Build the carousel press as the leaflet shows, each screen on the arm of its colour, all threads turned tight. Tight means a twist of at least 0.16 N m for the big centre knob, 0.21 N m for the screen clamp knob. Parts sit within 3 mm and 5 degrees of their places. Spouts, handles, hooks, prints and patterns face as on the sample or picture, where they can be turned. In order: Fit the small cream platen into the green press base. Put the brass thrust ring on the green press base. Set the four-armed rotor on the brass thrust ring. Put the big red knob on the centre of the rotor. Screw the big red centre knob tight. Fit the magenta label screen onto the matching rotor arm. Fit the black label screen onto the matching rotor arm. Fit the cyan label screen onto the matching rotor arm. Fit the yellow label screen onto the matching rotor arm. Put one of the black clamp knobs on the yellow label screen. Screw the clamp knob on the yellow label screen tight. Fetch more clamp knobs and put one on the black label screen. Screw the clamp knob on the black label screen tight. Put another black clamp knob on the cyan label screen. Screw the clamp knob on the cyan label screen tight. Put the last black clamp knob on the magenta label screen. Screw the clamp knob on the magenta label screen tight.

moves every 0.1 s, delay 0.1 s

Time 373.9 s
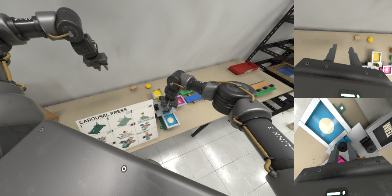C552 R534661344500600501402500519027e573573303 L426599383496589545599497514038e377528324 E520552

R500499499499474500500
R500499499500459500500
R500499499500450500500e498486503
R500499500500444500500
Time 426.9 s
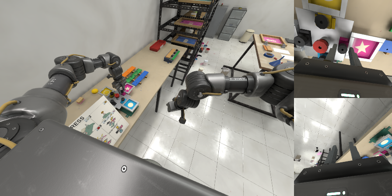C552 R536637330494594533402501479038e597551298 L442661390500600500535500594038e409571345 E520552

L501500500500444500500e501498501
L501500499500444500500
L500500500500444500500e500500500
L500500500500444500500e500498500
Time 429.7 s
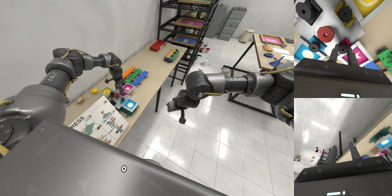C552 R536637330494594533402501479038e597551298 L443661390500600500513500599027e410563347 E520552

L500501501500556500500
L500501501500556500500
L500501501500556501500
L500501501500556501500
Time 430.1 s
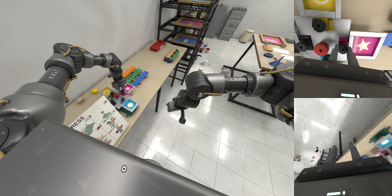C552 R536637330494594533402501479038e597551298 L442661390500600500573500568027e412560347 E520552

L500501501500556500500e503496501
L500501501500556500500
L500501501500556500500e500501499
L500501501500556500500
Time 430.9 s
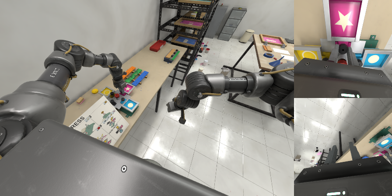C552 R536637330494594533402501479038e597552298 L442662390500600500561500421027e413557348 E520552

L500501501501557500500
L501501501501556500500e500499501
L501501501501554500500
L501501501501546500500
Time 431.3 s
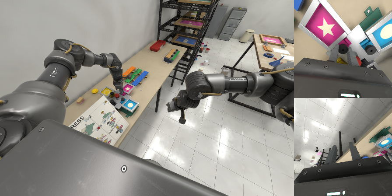C552 R536637330494594533402501479038e597551298 L442661390500600500496500400027e413556348 E520552

L501501501501535500500
L501501501501520500500
hold
hold
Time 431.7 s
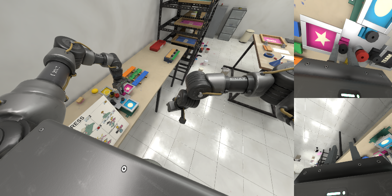C552 R536636330494594533402501479038e597551298 L442661390500600500455500411027e415554348 E520552

hold
L500500501501488500511
L500499501501474500500
L500499501501460500500
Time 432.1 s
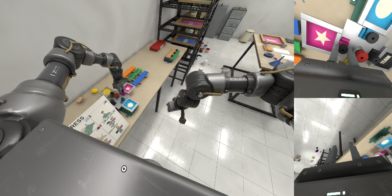C552 R536636330494594533402501479038e597551298 L443661390500600500470500405037e414555348 E520552

L500500500500450500500
L500500499500445500500
L500500499500444500500
L500500499500444500500
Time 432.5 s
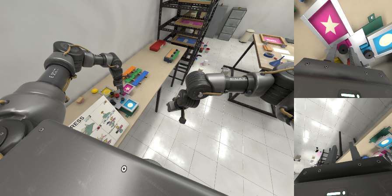C552 R536636330494594533402501479038e597551298 L443661390500600500542500409038e412560347 E520552

L500500499500445500500
L500500500500445500500
L500500500500444500500
L500500500500444500500
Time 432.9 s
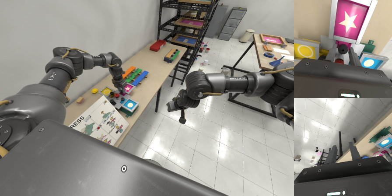C552 R536636330494594533402501479038e597551298 L443661390500600500594500465038e410564346 E520552

L500500500500444500500
L500500499500444500500
L500500500500444500500
L501500500500444500500
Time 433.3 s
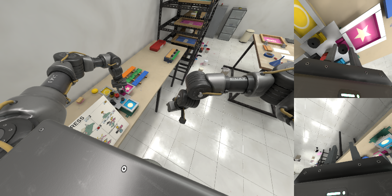C552 R536636330494594533402501479038e597551298 L442661390500600500591500542038e409568345 E520552

L501500499500444500500
L501500499500445500500e500506499
L500501500500444500500e501501500
L501500500500445500500
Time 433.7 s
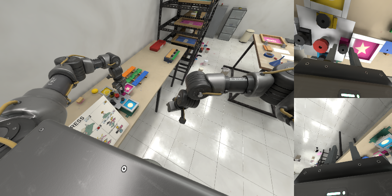C552 R536637330494594533402501479038e597552298 L443662390500600500535500594038e409571345 E520552

L500500500500444500500e501500501
L500500499500444500500e500499501
L500500500500444500500e500497501
L500499499500444500500
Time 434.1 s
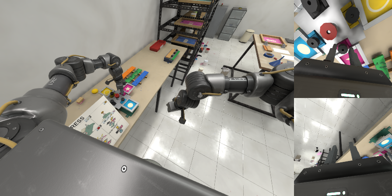C552 R536637330494594533402501479038e597552298 L443661390500600500458500591038e409571345 E520552

L500499500500445500500e500500500
L500500500500444500500
L501500500500444499500e500497501
L501500499500444499500
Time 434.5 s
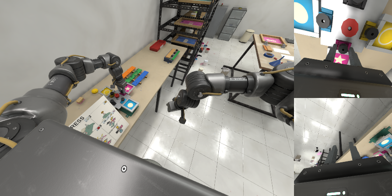C552 R536637330494594533402501479038e597551298 L443661390500600500410500544038e409571345 E520552

L500500500500446500500
L500500499500453500500
L500500500500465500462
L500500500500480500500
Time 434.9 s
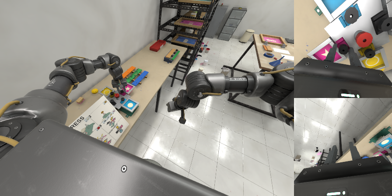C552 R536637330494594533402501479038e597551298 L443661390500600500404500471038e408573344 E520552

L500500500
hold
hold
hold
L501499500500502500500
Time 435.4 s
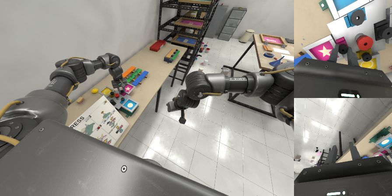C552 R536637330494594533402501479038e597551298 L443661390500600500407500464027e409574344 E520552

L501500500500512500500
L501500500500525500500
L500500500500540500500e500490502
L500500500500550500500
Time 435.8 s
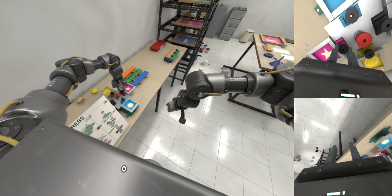C552 R536637330494594533402501479038e597551298 L443661390500600500401500487027e409573344 E520552

L500500500500555500500
L500500500500555500500
L500500500500556500500
L500500500500557500500
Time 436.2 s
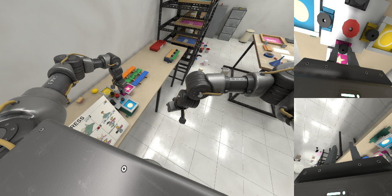C552 R536637330494594533402501479038e597551298 L443661390500600500426500567027e409569345 E520552

L500500500500556500500
L499500501500555500500e504488503
L499500501500556500500
L499500501500557500500
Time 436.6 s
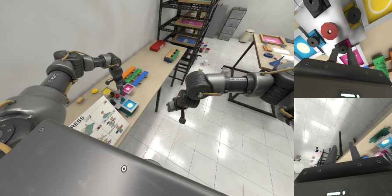C552 R536637330494594533402501479038e597552298 L443662390501600500495500600027e410565346 E520552

L500500501500557501500
L500500501500556500500
L500500501500555500500
L500500501500556500500e506487502
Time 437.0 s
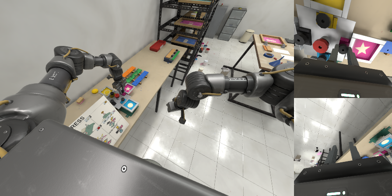C552 R536637330494594533402501479038e597552298 L443662390500600499568500573027e412561347 E520552

L500500501500556500500
L500500501501557500500e503491502
L500500501501556500500e500497501
L500500501500556500500e501499500
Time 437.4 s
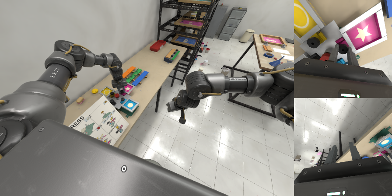C552 R536637330494594533402501479038e597552298 L442662390500600499600500504027e413558348 E520552

L500500501500556500500e500502500
L500500501500556500500
L500500501500556500500e500500500
L500500501500557500500
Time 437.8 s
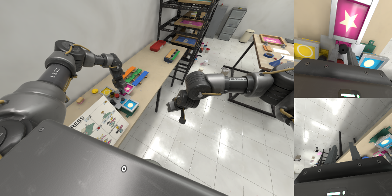C552 R536637330494594533402501479038e597552298 L442662390499600500573500432027e413557348 E520552

L500500501500557500500e499502500
L500500501500556500500e498504500
L501500501500556500500
L501500501500555500500e500499499
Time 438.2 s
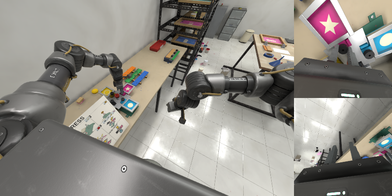C552 R536637330494594533402501479038e597552298 L443662390500600500502500400027e413557348 E520552

L501500501500546500500
L500500501500535500500
L500500501500520500500
L500500501500508500500
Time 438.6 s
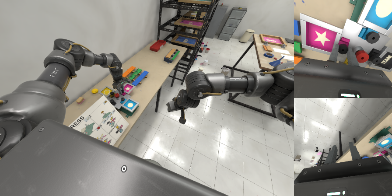C552 R536636330494594533402501479038e597551298 L442662390500600500453500412027e413556348 E520552

hold
hold
L501500501500487500511
L501499501500474500500
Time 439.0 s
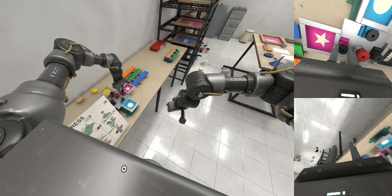C552 R536636330494594533402501479038e597551298 L442662390500600500452500412027e414556348 E520552

L501499500500459500500
L500500499500450500500
L499501499500444500500
L499500500500444500500
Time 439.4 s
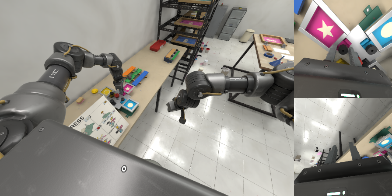C552 R536637330494594533402501479038e597551298 L443661390500600500510500401038e412559347 E520552

L500500499500444500500
L500500499500444500500
L500500500500444500500
L500500500500444500500
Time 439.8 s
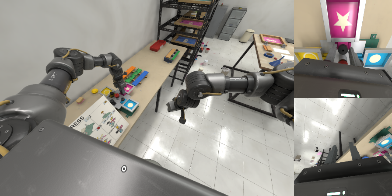C552 R536636330494594533402501479038e597551298 L442661390500600500584500445038e410565346 E520552

L501500500500444500500
L500500500500444500500
L500500499500445500500
L500499499500444500500
